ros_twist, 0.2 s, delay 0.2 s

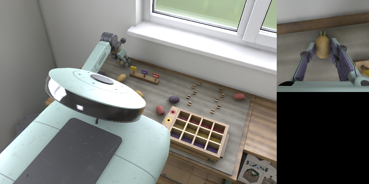R 864 345 44, 47 -6 -88, -13 -99 0, 39. Base. Camera -219 -288 1014, 64 31 -70, 44 -90 0

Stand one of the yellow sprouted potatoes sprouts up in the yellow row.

twist: {linear: {x: -0.085, y: 0.004, z: 0.026}, angular: {x: 0.02, y: -0.01, z: -0.71}}
gripper: {position: 0.026}
cmd_vel: {linear: {x: 0.000, y: 0.000}, angular: {z: 0.00}}
